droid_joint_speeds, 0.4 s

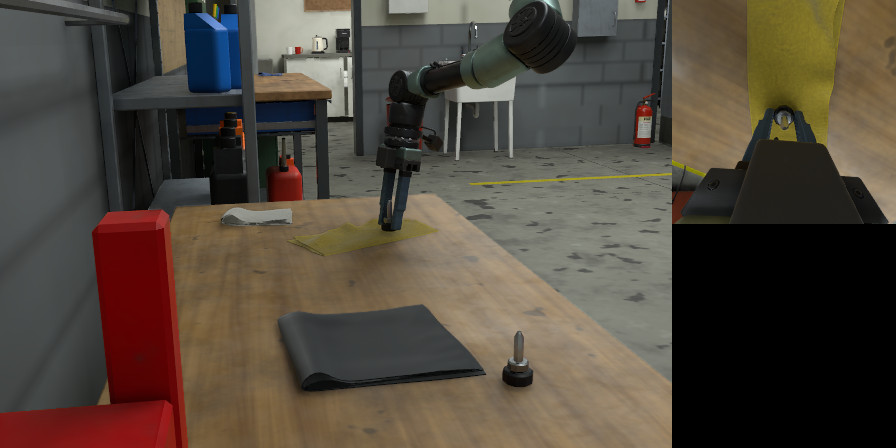R joints -60 63 139 131 -26 -78 -92, 270 -78 773, 18 -1 -98, 0 -100 1, 30. Torso joints 634. Camera 1037 1028 1104, -49 -84 -24, -86 51 -3

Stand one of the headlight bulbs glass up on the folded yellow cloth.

[0.00, -0.01, 0.01, -0.02, 0.01, 0.02, 0.00, 0.68, 0.000]
